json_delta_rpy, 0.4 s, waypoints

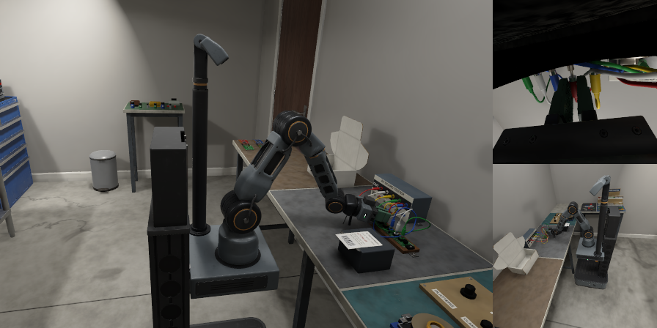R 587 -27 60, 93 -31 -22, 32 95 1, 10. Base. Camera -145 -886 598, 22 91 -35, 98 -21 6

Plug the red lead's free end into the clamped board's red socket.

{"arm": {"position": {"x": 0.0, "y": 0.0, "z": -18.0}, "rotation": {"roll": 0.3, "pitch": 0.7, "yaw": 0.0}, "grip": 0.00}, "base": {"forward": -0.4, "left": 0.0, "turn_left": 0.0}}
